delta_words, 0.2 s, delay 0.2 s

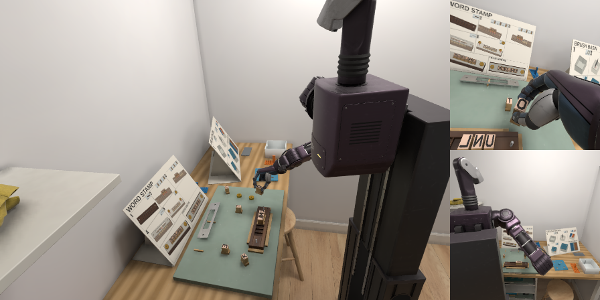R 79 668 932, -39 88 -27, -77 -16 62, 19, tips 13 22 104, 19 54 105, 6 53 105, -8 33 49, -18 33 44. Base. Camera 835, -5 45 89, 99 11 0

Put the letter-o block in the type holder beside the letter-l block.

R left 13 down 10 near 94 ccw 16 close 15t501518494i499492498m499491496r500501499l500501499 B500500500
